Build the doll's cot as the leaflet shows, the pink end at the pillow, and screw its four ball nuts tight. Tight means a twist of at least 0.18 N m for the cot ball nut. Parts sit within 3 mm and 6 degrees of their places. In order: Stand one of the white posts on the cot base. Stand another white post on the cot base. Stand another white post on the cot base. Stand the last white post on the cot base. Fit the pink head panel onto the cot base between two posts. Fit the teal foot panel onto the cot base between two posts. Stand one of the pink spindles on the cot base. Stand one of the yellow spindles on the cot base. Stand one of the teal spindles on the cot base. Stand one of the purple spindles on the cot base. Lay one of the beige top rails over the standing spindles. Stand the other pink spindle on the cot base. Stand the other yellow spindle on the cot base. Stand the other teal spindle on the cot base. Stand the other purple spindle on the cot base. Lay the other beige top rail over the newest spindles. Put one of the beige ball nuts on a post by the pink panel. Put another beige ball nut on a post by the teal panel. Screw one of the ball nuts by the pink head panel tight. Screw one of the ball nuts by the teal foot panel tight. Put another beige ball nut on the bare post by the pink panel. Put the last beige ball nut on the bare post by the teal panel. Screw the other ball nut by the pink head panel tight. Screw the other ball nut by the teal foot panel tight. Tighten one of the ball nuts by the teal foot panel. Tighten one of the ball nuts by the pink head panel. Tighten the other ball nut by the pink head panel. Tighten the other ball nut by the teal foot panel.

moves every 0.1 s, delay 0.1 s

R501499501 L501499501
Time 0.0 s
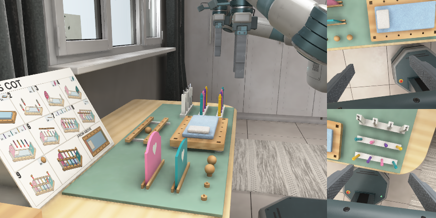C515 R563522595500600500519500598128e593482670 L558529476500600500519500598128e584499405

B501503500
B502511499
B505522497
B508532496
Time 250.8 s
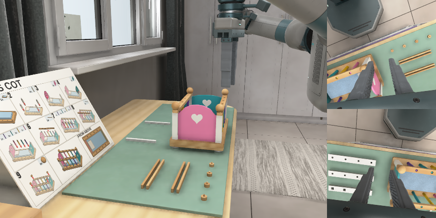C515 R565535554501600500482500402036e602485627 L544534455501600500462500407035e524461373

R433515488500436502500 L469508525500433501500e496490521
R433515488500437501500e456517475 L470508525500433501503e496490522
R438515489500440501500e463506476 L470508525500433501500e495491523
R445515490500446501500e469503478 L470508525501433501497e496490525
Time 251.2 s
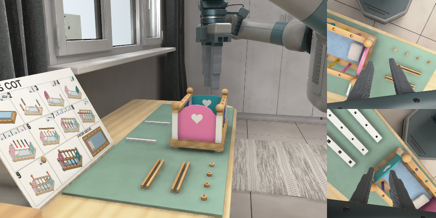C515 R543539550501600500550499413036e586491620 L534537463501600500535499406038e522458380

R460516493500461502500 L469507525501433501500e497490526
R475517495500477502500 L469507525500433501500e497490527
R489513498 L470507525500433501500e497491529
R496507499500496501500 L470508525500433501500e498491530
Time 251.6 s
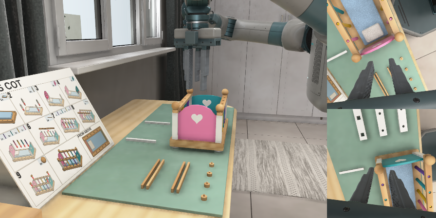C515 R529545547501600500584499446036e578493614 L524539471501600500589499455035e521454388

L471509524500434501500e498492530
L473510522500437501500e498494529
L480513517500453501500e497498524
L486515511501471501500e496503517
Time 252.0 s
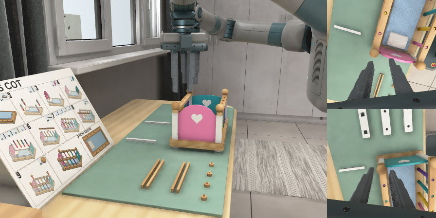C515 R527547547500600500586500450036e578494613 L514542479500600499597500526035e521451398

L493512505501486501500
hold
L500502500
hold
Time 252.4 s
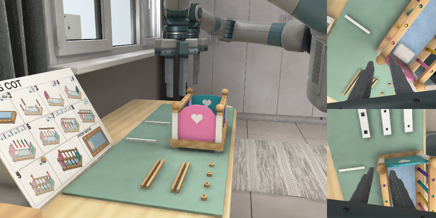C515 R527547547500600500586500449036e578494614 L510546482500600500587500550035e520452402

L501500500500500500500
hold
R501500499 L501501499
R501506499 L500507499
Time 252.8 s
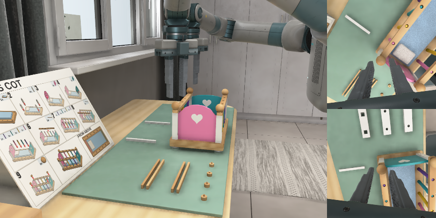C515 R527547547500600500586500449036e578494614 L510547482500600500586500550035e520452402

R501514499 L500514498
R501520499 L500520499
R501522499 L500522499
R501516500 L501516499
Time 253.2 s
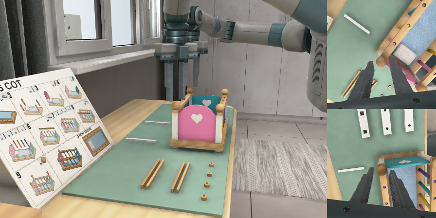C515 R527550547500600500586500449036e578496614 L510550482500600500586500550035e519454402

hold
hold
R501500499
hold
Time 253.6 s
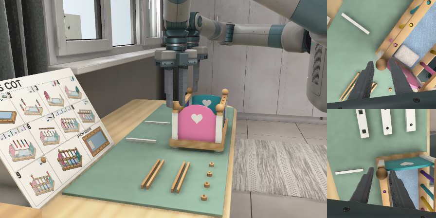C515 R527555547500600500586500449036e578498614 L510555481500600500587500550035e518456403

R501499499500500500465 L500500500500500500465
hold
R501499499
L501499500
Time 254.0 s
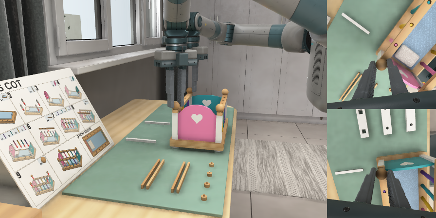C515 R527555547500600500586500449026e578498614 L510555481500600500587500550025e518456403

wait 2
R501499499500523500500
R501499499500545500500
R501499499500564500500
R501499499500571500500e501495501
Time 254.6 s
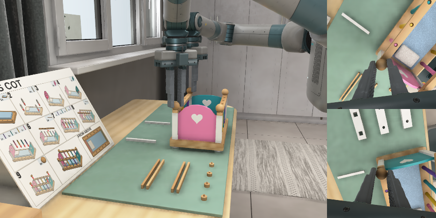C515 R527555547500600500575500434026e578498614 L510555481500600500587500550025e518456403

R501499499500574500500
R501499500500575500500
R501499500500576500500
R501499499500575500500
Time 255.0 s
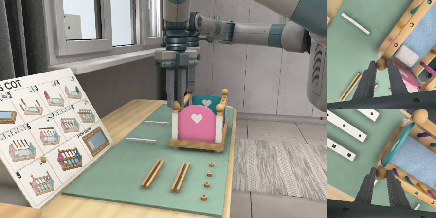C515 R527555547500600500506500400026e578497614 L510555481500600500587501550025e518456403

R501499499501576500500e499495499
R501499499501577500500
R501499499501578500500
R501499499500577500500
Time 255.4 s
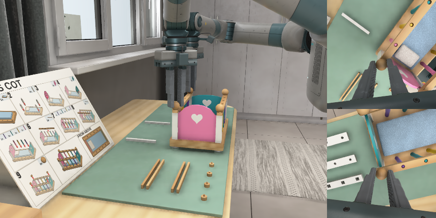C515 R527555547500600500431500428026e578495614 L510555481500600500587500550025e518456403

R500499499500564500500
R500499500500542500500
hold
hold
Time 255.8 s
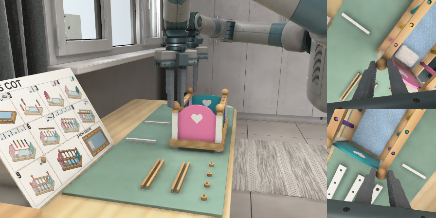C515 R527555547501600500400501491026e578495614 L510555481500600500587500550025e518456403

hold
hold
hold
L501499500500524500500e497506498
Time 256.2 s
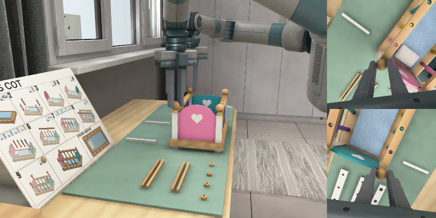C515 R527555547501600500400501499025e578495614 L510555481500600500587500550025e518456403

L501499500500548500500
L501499500500567500500e492519494
L501499499500575500500
L501499499500578500500e492521494
